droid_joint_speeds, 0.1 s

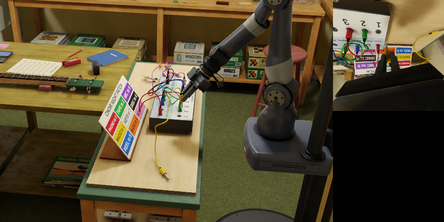R joints 26 15 124 70 28 -111, 431 -69 179, 61 20 -77, -39 92 -7, 14. Torso joints 529. Base. Camera 378 1486 998, 7 -87 -49, -100 -9 2

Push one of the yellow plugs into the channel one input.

[0.35, 0.42, 0.10, 1.12, 0.32, -1.24, 1.00, 0.000, 0.000, 0.000, 0.00]
